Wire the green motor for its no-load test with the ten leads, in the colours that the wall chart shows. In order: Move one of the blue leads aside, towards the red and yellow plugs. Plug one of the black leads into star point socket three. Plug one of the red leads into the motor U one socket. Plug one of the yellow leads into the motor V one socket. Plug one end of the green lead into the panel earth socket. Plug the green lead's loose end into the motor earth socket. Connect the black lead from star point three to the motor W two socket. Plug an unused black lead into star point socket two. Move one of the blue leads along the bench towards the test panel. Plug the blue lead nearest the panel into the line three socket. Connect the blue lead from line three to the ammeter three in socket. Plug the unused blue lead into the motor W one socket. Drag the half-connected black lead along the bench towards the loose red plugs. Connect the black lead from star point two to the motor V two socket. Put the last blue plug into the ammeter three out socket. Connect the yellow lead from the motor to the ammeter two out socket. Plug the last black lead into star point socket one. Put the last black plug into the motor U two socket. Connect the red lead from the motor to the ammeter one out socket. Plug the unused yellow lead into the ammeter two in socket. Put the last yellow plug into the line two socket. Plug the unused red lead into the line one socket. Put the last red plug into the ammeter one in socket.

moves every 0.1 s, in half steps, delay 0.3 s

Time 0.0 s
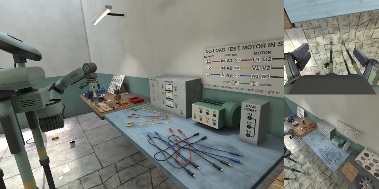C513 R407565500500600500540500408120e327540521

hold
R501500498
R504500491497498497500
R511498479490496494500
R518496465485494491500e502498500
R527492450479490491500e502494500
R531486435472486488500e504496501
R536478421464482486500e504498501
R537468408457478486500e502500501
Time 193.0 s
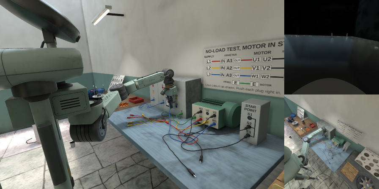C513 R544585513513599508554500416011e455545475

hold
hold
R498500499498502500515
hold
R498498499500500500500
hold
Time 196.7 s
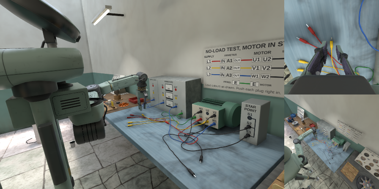C513 R487590531494599515593500537026e415543474

R498526500
R502518493
R505510486
R508504482
R509502479
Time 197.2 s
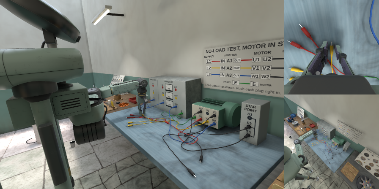C513 R487601532494599515592500538021e415547474

R509502479
R508504484
R504504491
hold
R501504498
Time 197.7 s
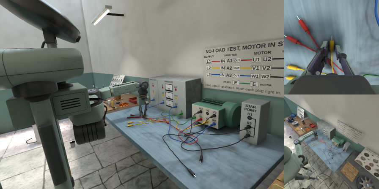C513 R488602528494599515592500538021e414548474

R501504498498500500479
hold
R501504498500500500500
hold
hold
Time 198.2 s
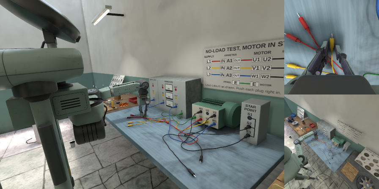C513 R489602527493599515592500538019e414548474

hold
hold
hold
hold
hold
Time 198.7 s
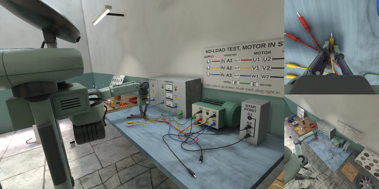C513 R489603526493599515592500538011e414548474

R508484498500506500500
R515466494500512500500
R517452494500516500500e510470498
R517450494500516500500
R513458495500512500500
R509472496500508500500
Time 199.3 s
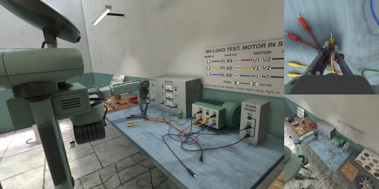C513 R490600526494599515594500535011e414547474

R506486499
R502496500500502500500
hold
hold
R511492495500510500500
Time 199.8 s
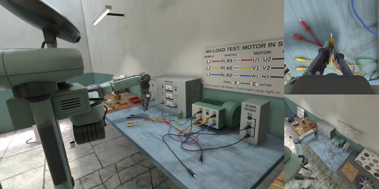C513 R493590525496599516597500525011e417542474

R522484490500520500500
R537476483500532500500
R546470478500542500500
R554462476500550500500e527484502
R556460476500552500500e533480502
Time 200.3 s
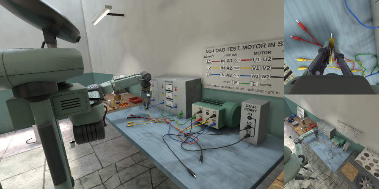C513 R497588523497599516599500514011e418542474

R557460474500552500500e535484502
R559462473498552500500e537490501
R560462475500554500500e542490502
R560458475500554498500e541488500
R557460474500554498500e548488501
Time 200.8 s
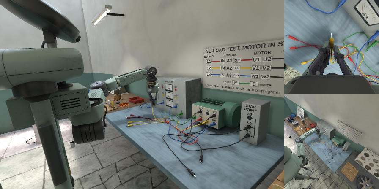C513 R512577516505599516595501468011e426538474

R558462476500552500500e547488497
R552470479500546500500e547488497
R548476484500540500500
R542494496500528500500
R540512505500516500500
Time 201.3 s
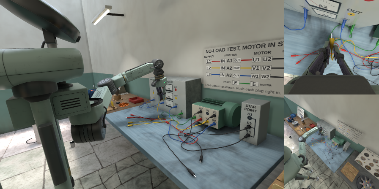C513 R527567509512599511567500426011e438535474

R531522509502508500500
R521520509
R510510506
hold
hold
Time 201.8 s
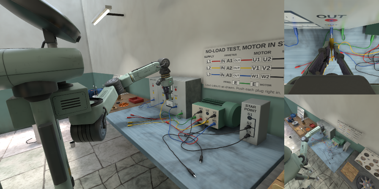C513 R537567509513599508552500415011e449535474

hold
hold
R505502503500500498500
R508504506501500496500
R510504508
R510502508
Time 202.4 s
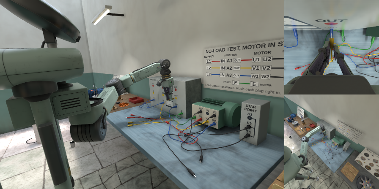C513 R539569510514599509552500415011e450536474

R512500505
R512500507
R515500509
R517500510
R519500512
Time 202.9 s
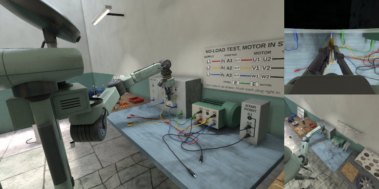C513 R541569512515598509552500414011e452537474

R517500512
R515502509
hold
hold
R502502501
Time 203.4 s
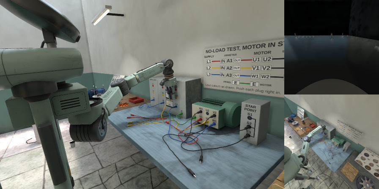C513 R544569514514599508552500414011e458537472

R498502499e484494504
R498500499
R498500499
hold
hold
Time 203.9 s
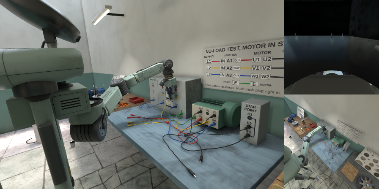C513 R544569513515598509552500414011e457536473

R498500499500500500515
hold
hold
hold
hold
hold
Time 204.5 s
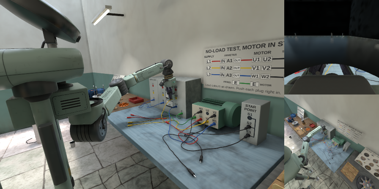C513 R544569513515598509552500415018e456536473

R495490495
R483474490
R475462475500506500500
R473458455498516500500
R480472437499532502500
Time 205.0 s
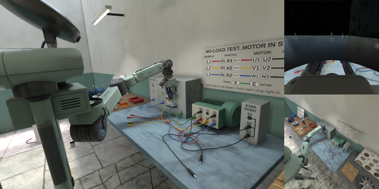C513 R543569513515598509552500415026e455536473

R497498422499546502500e478502503
R507514410499556502500e483510504
R508520407499558502500e493516506
R510520407499558502500e501520506
R512520406499560502500e507520504
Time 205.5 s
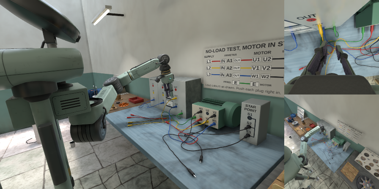C513 R539561499516598506532500405026e447534473

R512520406499560502500e513520503
R510520407499558502500e515520502
R510518407499558502500e516502498
R511518409499558502500e519490495
R511518411499558502500e526498496
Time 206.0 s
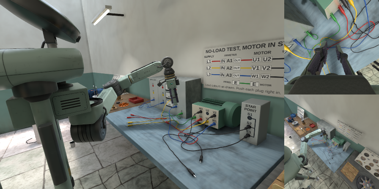C513 R541566477515599498483501401026e447538475

R510520407500560500500e532506496
R510520407500558500500e538516497
R510518407500556502500e546514493
R512520406500558502500e553512489
R511520409500558502500e554512487
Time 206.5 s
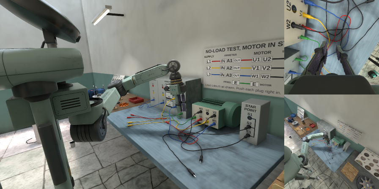C513 R544572449510599490430500429026e454539474

R510518407500558500500e558514484
R511518409500556500500e559516481
R511518409500558500500e562512477
R512520406502558500500e565510472
R511518409502556500500e558496469
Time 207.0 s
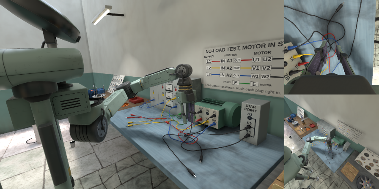C513 R546576426503599488404500471026e468542471

R508516416500552500500e550478467
R505518429500542500500e540484472
R503524446500530498500e530502480
R499528463500518498500
R497528478
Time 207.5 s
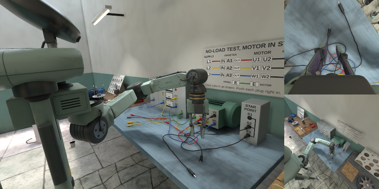C513 R549582399496599490404499529026e484542462

R497522488
hold
hold
hold
R502516508500502500500
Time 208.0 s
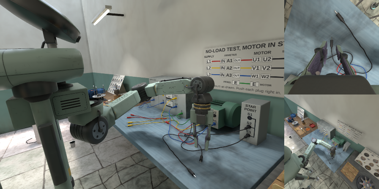C513 R549588390496599491410500543026e490544459

R505534513
R508544515500504500500
R508544515e497518505
R505536511502502500500
R503526505
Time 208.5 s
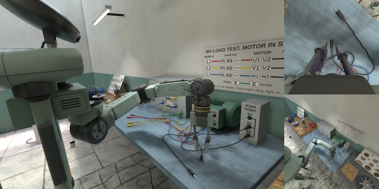C513 R549591391496599491410500544026e489546460

R502522501
R500520500
R500512500
hold
R500502500500500500474
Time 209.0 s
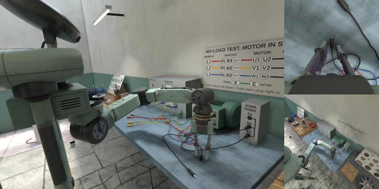C513 R551602393495600491411500545026e489550461

hold
hold
R498502500
hold
hold
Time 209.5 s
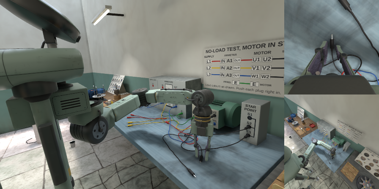C513 R551603393496600491411500545022e489551461

hold
hold
hold
hold
R504484501500492500500
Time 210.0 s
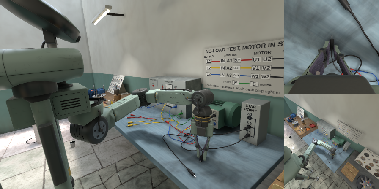C513 R551603393496600491411500545011e489551461

R511466503500482500500
R516454504500476500500e504472493
R517452504500474500500e502468493
R513460503500480500500e502474493
R509472502500486500500e501482496
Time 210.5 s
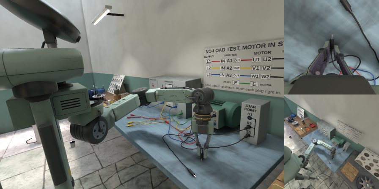C513 R552599394496600491408500540011e489549461

hold
R502496500500498500500
R500500500
hold
R500500502500498500500
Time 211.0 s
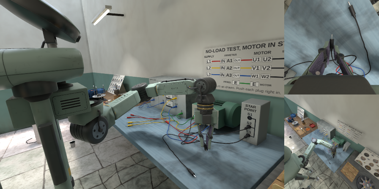C513 R555591394498600491403500525011e490544459

R507496502500488500500
R516492504500476500500
R524486504500464500500
R531480507500452500500e506478490
R535478508500444500500e505472488
R535478510500442500500e505476488
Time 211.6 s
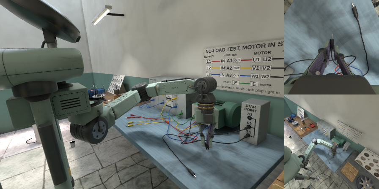C513 R556590395498600491402500518011e490543459

R535478510500442500500e507476486
R537478509500440498500e507474486
R537476507501440498500e510474483
R537476507502440500500e512474481
R537478509500440500500e513474478
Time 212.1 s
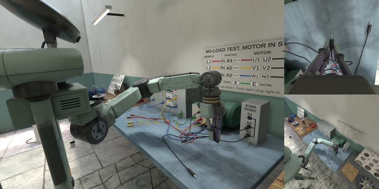C513 R566584397503600491406499465011e492537456

R537478509500442500500e511478479
R537476509500440500500e515478476
R537478507500440500500e516478473
R537476507501440498500e518482473
R537476507501442498500e525502475
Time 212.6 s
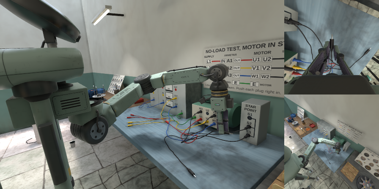C513 R576578400507600494440499420011e495530450

R537476507500440500500
R537480509500440500500
R537478509502440500500
R537478509502442500500
R537480507500446498500
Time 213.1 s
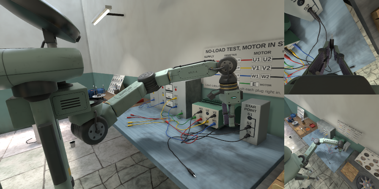C513 R586571402509600499492499400011e501528443

R533484508500450498500e522488462
R534500512502462500500e522496462
R537516516502476500500e523510468
R532524515500488500500
R521520511
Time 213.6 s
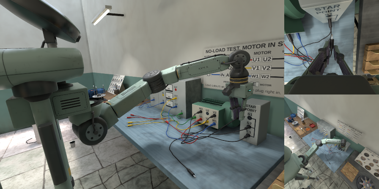C513 R596566404508600503544499410011e508525432

R510512508
hold
hold
hold
hold
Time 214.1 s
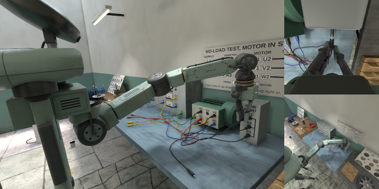C513 R602570407507600505554500416011e512528426

R504506501
R509510502
R511508503
R512502505
R512500507
R512502507
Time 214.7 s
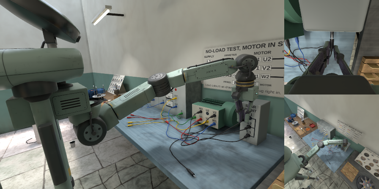C513 R604572408507600505554500416011e513529426

R515502509
R519500510
R519500512
R519500512
hold
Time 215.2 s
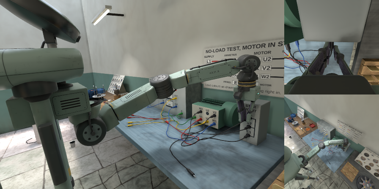C513 R607572410507600505554500416011e516531422

hold
hold
R505500503
R498500499
R498500499
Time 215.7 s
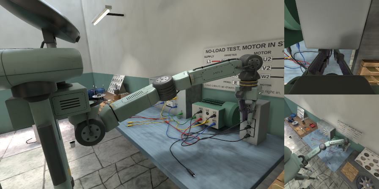C513 R609572411506600504554500416011e518532417

hold
R498498499
hold
hold
R498498499500500500515
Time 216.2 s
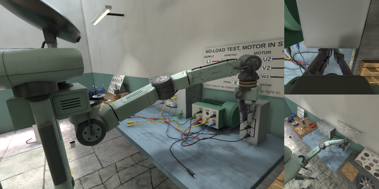C513 R608572411508600505554500416011e517531420

hold
hold
hold
hold
hold
R498498499
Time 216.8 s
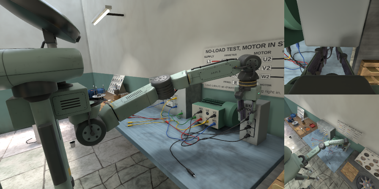C513 R608572410508600505554500416025e516531421

R488484493
R476466485500502500500
R457458476500510500500e469464534
R438466466500524500500e457464552
R425490463500540500500e451480568
R421514462499552502500e453494567
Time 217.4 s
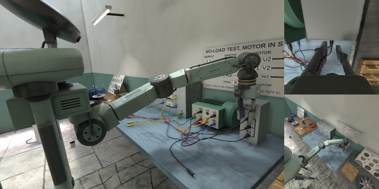C513 R606568409508600505553500415026e515529423

R418524460499558502500e454500563
R416526459499560502500e458506556
R416526459498560500500e461512551
R418526460498558500500e466518545
R416526461499560502500e471520540
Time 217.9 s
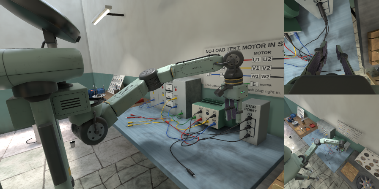C513 R586567399510599502517500401026e502524440

R416526461499560502500e476522535
R416528459500562502500e480526529
R418528458500562502500e485528524
R418528458499560502500e487528522
R418526458499560502500e490528519
